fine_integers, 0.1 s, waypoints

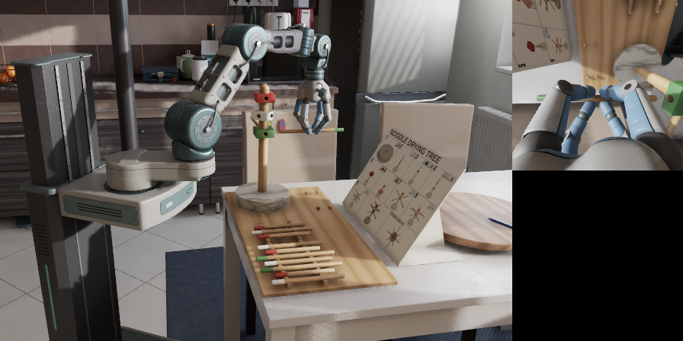R 407 473 1009, 1 0 -100, -97 25 0, 17, tips 0 -18 156, 18 0 156, 0 18 156, -18 0 156. Base. Camera 816 -1087 1439, -34 88 -34, 93 36 1
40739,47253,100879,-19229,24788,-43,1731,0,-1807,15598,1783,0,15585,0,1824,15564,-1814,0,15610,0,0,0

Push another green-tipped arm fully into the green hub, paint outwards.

39302,46769,101139,-19543,24554,-54,254,0,-1062,15225,617,0,14964,0,711,15018,-577,0,14986,-23,23,7
